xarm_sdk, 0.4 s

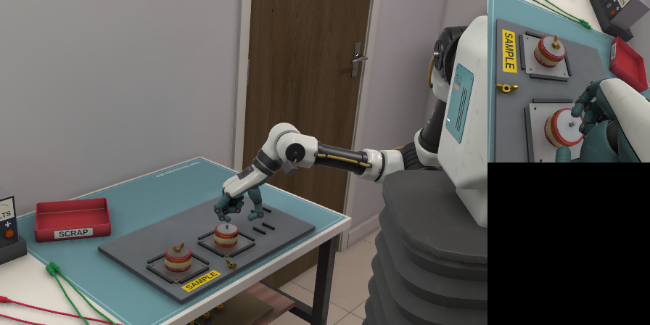R 416 -322 77, 0 1 -100, 96 27 0, 24, tips 16 19 107, 17 74 108, 6 43 74, -10 40 66, -21 39 60. Base. Camera 370 887 719, 3 -93 -38, -100 -6 5
arm.set_servo_cartesian([415.8, -322.1, 76.9, -180.0, -0.7, 105.9])
arm.set_gripper_position(214)
arm.move_thumb(16.5, 19.5, 106.8)
arm.move_index(16.6, 73.9, 108.0)
arm.move_middle(6.1, 43.5, 74.2)
arm.move_ring(-9.6, 40.2, 66.1)
arm.move_little(-21.4, 39.4, 59.9)
base.move(0.0, 0.0, 0.0)

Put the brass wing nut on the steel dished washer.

arm.set_servo_cartesian([423.2, -258.3, 56.9, -179.7, -1.7, 122.2])
arm.set_gripper_position(175)
arm.move_thumb(16.4, 20.8, 106.3)
arm.move_index(17.1, 67.9, 107.5)
arm.move_middle(6.1, 43.5, 73.7)
arm.move_ring(-9.6, 40.3, 65.1)
arm.move_little(-21.6, 39.7, 59.3)
base.move(0.0, -0.1, 0.0)
